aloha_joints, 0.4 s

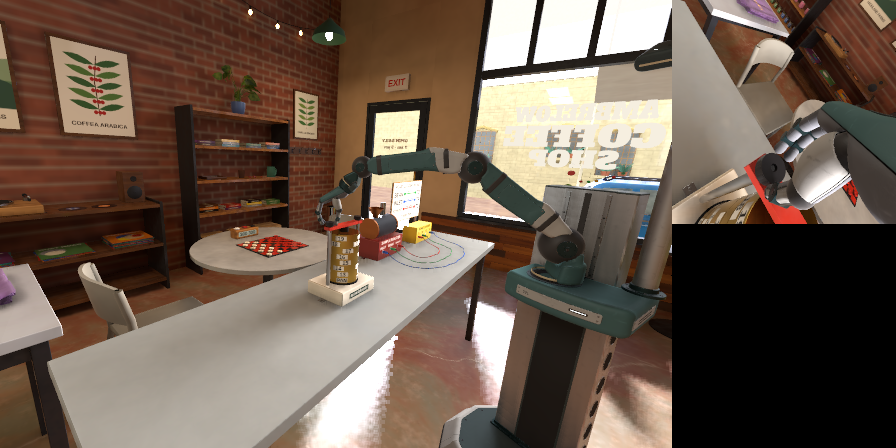R joints 52 45 54 44 -3, 527 -569 306, -2 -2 -100, 65 -76 0, 35, tips 8 22 124, 22 72 125, 5 72 125. Torso joints 594. Base. Camera 1090 366 550, -52 -82 -22, -85 53 4
[0.900, 0.785, 0.938, 0.770, -0.044, 0.36, 0.008, 0.022, 0.124, 0.022, 0.072, 0.125, 0.005, 0.072, 0.125, 0.594, 0.000, 0.000, 0.000]

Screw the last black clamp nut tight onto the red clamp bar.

[0.882, 0.747, 1.000, 0.722, -0.324, 0.38, 0.016, 0.021, 0.124, 0.021, 0.072, 0.125, 0.005, 0.071, 0.125, 0.594, 0.000, 0.000, 0.002]
